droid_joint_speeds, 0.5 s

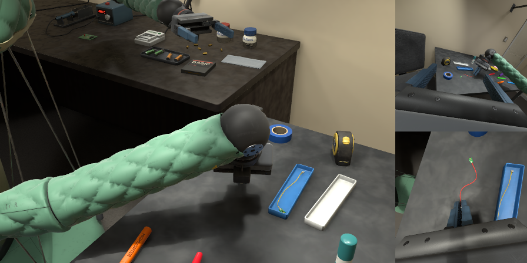R joints 14 35 -5 99 66 -98 113, 713 -390 29, 6 49 -87, 99 -12 0, 5. L joints 36 47 -62 124 5 -15 -127, 665 -6 206, 56 -82 -7, -82 -57 11, 110. Torso joints 717. Camera 628 -1095 587, -1 85 -53, 100 -1 -2

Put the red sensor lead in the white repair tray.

[0.22, 0.07, -0.13, 0.07, 0.12, -0.07, 0.27, 1.00, 0.00, 0.00, 0.00, 0.00, 0.00, 0.00, 0.00, 0.00, 0.001]
